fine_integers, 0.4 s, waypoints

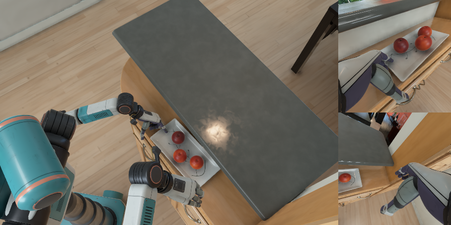R 473 67 353, 0 0 -100, 100 0 0, 93, tips 15 -10 122, 21 103 119, 4 105 123, -13 105 119, -28 101 98. L 305 371 20, 15 -47 -87, -88 -47 11, 66, tips 15 10 122, 19 -105 118, 6 -37 87, -9 -31 79, -18 -32 71. Camera 467 -145 1374, -8 42 -90, 99 16 -1
47270,6735,35346,-22193,-22215,3,9310,1482,-972,12204,2128,10338,11906,394,10507,12291,-1256,10536,11947,-2838,10149,9843,30492,37072,2015,23713,-13724,5364,6598,1511,994,12212,1915,-10534,11816,611,-3672,8660,-901,-3125,7860,-1846,-3229,7073

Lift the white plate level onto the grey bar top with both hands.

47259,6831,35356,-22200,-22224,10,9310,1481,-970,12205,2128,10337,11907,393,10506,12291,-1256,10535,11947,-2838,10148,9844,27359,41558,1743,23772,-13508,5196,6356,1512,981,12210,1018,-9990,11864,614,-3665,8645,-914,-3137,7844,-1775,-3272,7145
